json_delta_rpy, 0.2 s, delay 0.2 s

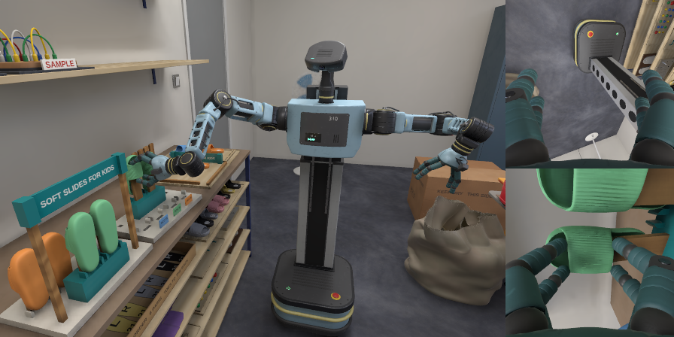R 512 -631 201, -8 -98 -20, 3 20 -98, 48, tips 19 -32 131, 19 33 131, -19 34 131, -19 -33 131. L 243 413 138, -13 -37 -92, 6 -93 36, 112, tips 19 66 131, 19 -66 131, -19 -66 131, -19 66 131. Base. Camera 1381 16 594, -90 -23 -37, -24 97 -2

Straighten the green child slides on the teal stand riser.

{"right": {"position": {"x": -1.2, "y": -0.8, "z": -4.3}, "rotation": {"roll": 0.2, "pitch": -0.7, "yaw": -0.1}, "grip": 0.40}}
